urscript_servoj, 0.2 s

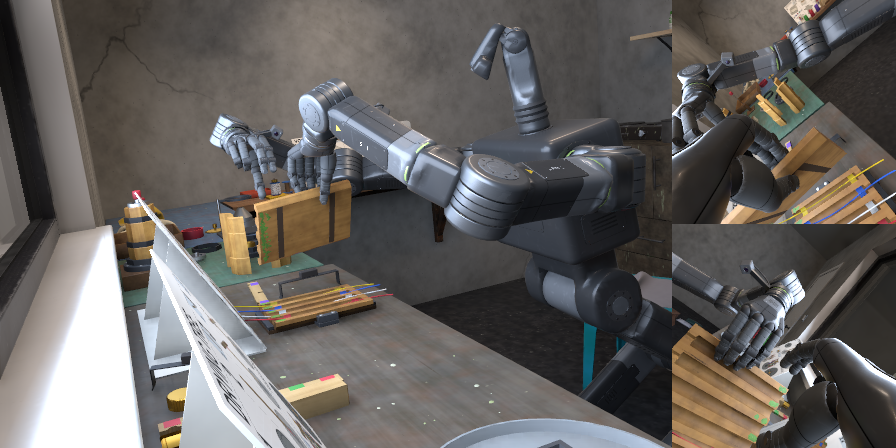R joints 101 24 -50 45 131 -91 -62, 606 -102 271, -5 59 -81, -8 80 59, 80, tips 15 0 125, 24 94 125, 6 94 126, -10 40 66, -21 39 60. L joints 104 23 -61 82 112 -74 -28, 515 -27 235, 3 -25 -97, -1 97 -25, 3, tips 17 -35 124, 20 -55 124, 4 -51 123, -13 -51 122, -27 -52 109. Torso joints 170. Base. Camera 793 1083 390, -26 -95 -18, -95 28 -12
servoj([1.7677, 0.4265, -0.8766, 0.7875, 2.2910, -1.5869, -1.0734]) # right
rq_move(43) # right
set_thumb([0.015, 0.000, 0.125]) # right
set_index([0.024, 0.094, 0.125]) # right
set_middle([0.006, 0.094, 0.126]) # right
set_ring([-0.010, 0.040, 0.066]) # right
set_little([-0.021, 0.039, 0.060]) # right
servoj([1.8140, 0.4086, -1.0701, 1.4317, 1.9542, -1.2889, -0.4825]) # left
rq_move(248) # left
set_thumb([0.017, -0.035, 0.124]) # left
set_index([0.020, -0.055, 0.124]) # left
set_middle([0.004, -0.051, 0.123]) # left
set_ring([-0.013, -0.051, 0.122]) # left
set_little([-0.027, -0.052, 0.109]) # left
set_torso([0.170])
set_base([0.000, 0.000, 0.0000])

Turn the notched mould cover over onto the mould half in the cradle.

servoj([1.8199, 0.3739, -0.9071, 0.7052, 2.2514, -1.6184, -1.0850]) # right
set_thumb([0.015, 0.000, 0.124]) # right
set_index([0.024, 0.095, 0.125]) # right
set_middle([0.006, 0.095, 0.126]) # right
set_ring([-0.010, 0.041, 0.066]) # right
servoj([1.8636, 0.3656, -1.1260, 1.3878, 1.9250, -1.3775, -0.4620]) # left
rq_move(255) # left
set_thumb([0.013, -0.075, 0.101]) # left
set_index([0.019, -0.034, 0.114]) # left
set_middle([0.004, -0.046, 0.123]) # left
set_ring([-0.012, -0.046, 0.120]) # left
set_little([-0.027, -0.051, 0.109]) # left
set_base([0.000, 0.000, 0.0001])
